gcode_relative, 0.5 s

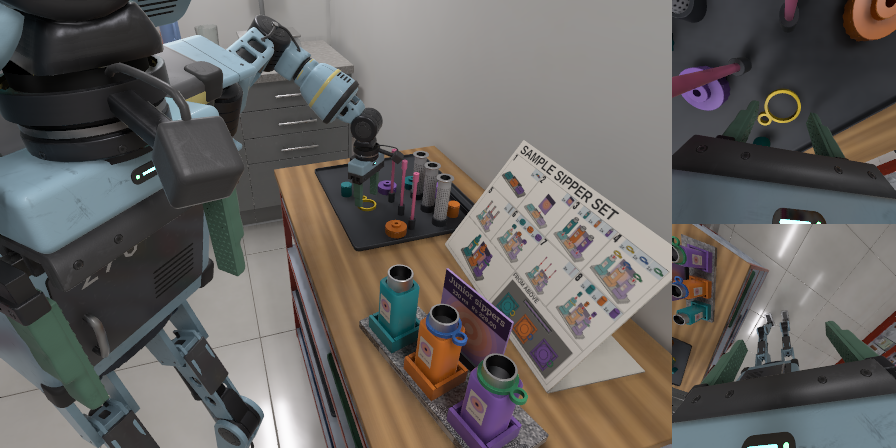R 395 -174 458, 0 0 -100, 0 -100 0, 110. L 161 640 38, 1 0 -100, -12 -99 0, 68. Base. Camera 587 -290 658, -40 71 -57, 88 48 -2

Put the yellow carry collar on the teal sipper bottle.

T2 G91 G1 X0.9 Y1.8 Z-11.5 A0.0 B0.0 C-1.0 S67.7
